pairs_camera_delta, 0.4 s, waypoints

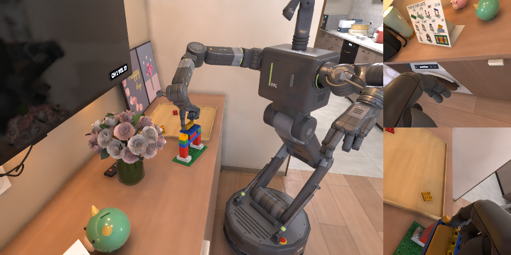R -17 -15 1144, 2 88 47, 49 -42 77, 38, tips 16 12 124, 16 84 125, 7 45 63, -10 43 56, -22 41 51. L 393 64 653, 0 88 47, 84 -26 47, 77, tips 15 0 124, 24 -93 126, 6 -93 125, -10 -40 66, -21 -39 60. Base. Camera 692, 0 -88 -47

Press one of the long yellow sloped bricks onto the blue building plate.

R: position x=+1 y=+0 z=+2 rotation rx=+0.0 ry=+0.0 rz=+0.1 grip=-15 thumb thumb_x=+2 thumb_y=+32 thumb_z=-7 index index_x=+2 index_y=-31 index_z=-6 middle middle_x=+0 middle_y=+0 middle_z=+1 ring ring_x=+0 ring_y=+0 ring_z=+0 little little_x=+1 little_y=+0 little_z=+0 | L: position x=+0 y=+0 z=+0 rotation rx=-0.4 ry=+0.1 rz=+0.2 grip=+1 thumb thumb_x=-1 thumb_y=+1 thumb_z=+0 index index_x=+0 index_y=-1 index_z=+0 middle middle_x=+0 middle_y=+0 middle_z=+0 ring ring_x=+0 ring_y=+0 ring_z=-1 little little_x=+0 little_y=+0 little_z=+0 | base forward=+0 left=+0 turn_left=+0.0
